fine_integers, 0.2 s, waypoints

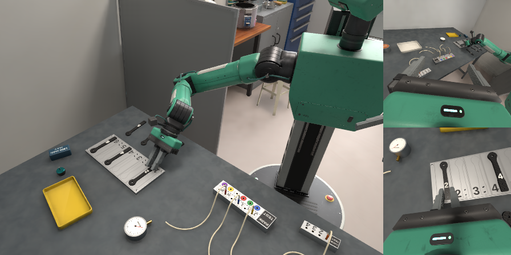R 525 -555 26, 64 -26 -72, -37 -93 1, 15. L 450 56 261, 41 -87 -29, -90 -44 5, 110. Base. Camera 1104 -200 721, -74 -27 -62, -34 94 0
52496,-55525,2582,27366,-5232,10941,1540,45031,5614,26130,17977,-10757,12895,11000,0,0,0

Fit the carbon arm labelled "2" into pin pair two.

52496,-55525,3182,27351,-5244,11087,45,45034,5529,26175,17966,-10757,12909,11000,-39,25,-3
